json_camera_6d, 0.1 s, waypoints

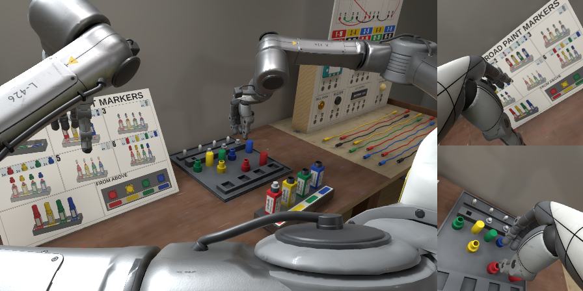R 66 -38 946, 0 89 46, -41 -42 81, 24, tips 15 31 134, 26 71 136, 7 71 136, -11 43 71. L -258 -23 610, -3 90 44, 61 36 -70, 104, tips 9 10 133, 25 -112 135, 7 -113 135, -11 -113 131. Base. Camera 530, 3 -90 -44
{"right": {"position": [0.066, -0.038, 0.946], "rotation": [-0.913, 0.189, -0.361, -0.408, -0.423, 0.809], "gripper": 0.024, "thumb": [0.015, 0.031, 0.134], "index": [0.026, 0.071, 0.136], "middle": [0.007, 0.071, 0.136], "ring": [-0.011, 0.043, 0.071]}, "left": {"position": [-0.258, -0.023, 0.610], "rotation": [0.790, -0.248, 0.561, 0.612, 0.364, -0.702], "gripper": 0.104, "thumb": [0.009, 0.010, 0.133], "index": [0.025, -0.112, 0.135], "middle": [0.007, -0.113, 0.135], "ring": [-0.011, -0.113, 0.131]}, "base": [0.000, 0.000, 0.000]}

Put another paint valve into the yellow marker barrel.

{"right": {"position": [0.043, -0.055, 1.017], "rotation": [-0.909, 0.193, -0.369, -0.417, -0.434, 0.799], "gripper": 0.025, "thumb": [0.015, 0.031, 0.134], "index": [0.026, 0.071, 0.136], "middle": [0.007, 0.071, 0.136], "ring": [-0.011, 0.043, 0.071]}, "left": {"position": [-0.259, -0.023, 0.609], "rotation": [0.790, -0.248, 0.561, 0.612, 0.364, -0.702], "gripper": 0.104, "thumb": [0.009, 0.010, 0.133], "index": [0.025, -0.112, 0.135], "middle": [0.007, -0.113, 0.135], "ring": [-0.011, -0.113, 0.131]}, "base": [0.000, 0.001, 0.000]}
